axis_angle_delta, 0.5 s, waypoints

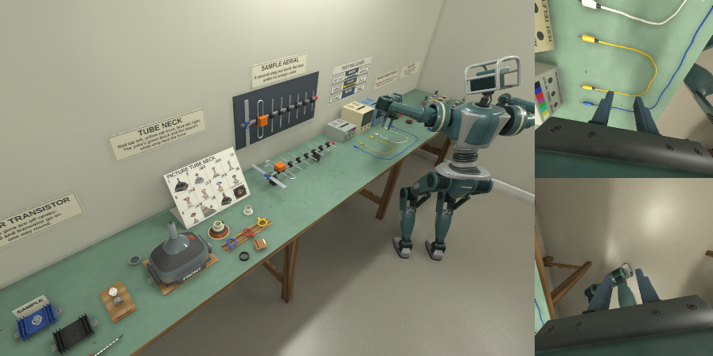R 341 -323 185, 0 0 -100, -37 -93 0, 40. L 310 401 161, -11 10 -99, -68 -73 0, 36. Base. Camera -1655 1098 1113, 80 6 -60, 9 -100 1

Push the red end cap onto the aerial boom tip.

right position: 0.0 0.0 0.0
left position: 1.8 -5.9 0.9; rotation: -0.66 -0.75 0.03 7.9
base: 0.0 0.0 0.0
